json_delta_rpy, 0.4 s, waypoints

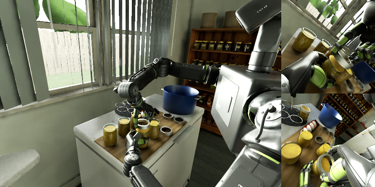R 417 -76 141, -1 0 -100, -55 -83 1, 65, tips 15 8 124, 23 88 125, 6 88 125, -10 43 56, -22 42 51. L 415 -76 65, -44 -87 -20, -89 45 0, 59, tips 15 -10 124, 21 -84 125, 4 -85 125, -12 -85 122, -27 -81 109. Base. Camera 309 562 527, 18 -92 -34, -98 -20 4

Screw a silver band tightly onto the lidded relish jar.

{"right": {"position": {"x": 0.6, "y": 2.5, "z": -27.3}, "grip": 0.52, "thumb": {"thumb_x": 2.1, "thumb_y": 28.2, "thumb_z": -3.8}, "index": {"index_x": -0.7, "index_y": -14.6, "index_z": -0.9}, "middle": {"middle_x": 0.1, "middle_y": -12.4, "middle_z": -1.3}, "ring": {"ring_x": 0.1, "ring_y": -0.4, "ring_z": 0.0}, "little": {"little_x": 0.6, "little_y": -1.2, "little_z": 1.1}}, "left": {"position": {"x": 0.3, "y": -0.2, "z": -0.3}, "rotation": {"roll": 0.4, "pitch": -0.3, "yaw": 0.0}, "grip": 0.47, "thumb": {"thumb_x": -0.5, "thumb_y": -37.1, "thumb_z": -8.8}, "index": {"index_x": -0.8, "index_y": 19.9, "index_z": -2.9}, "middle": {"middle_x": 0.2, "middle_y": 12.4, "middle_z": -2.1}, "ring": {"ring_x": -0.2, "ring_y": 4.8, "ring_z": -0.4}, "little": {"little_x": 0.2, "little_y": 1.7, "little_z": 0.3}}, "base": {"forward": -0.4, "left": -0.1, "turn_left": 0.0}}
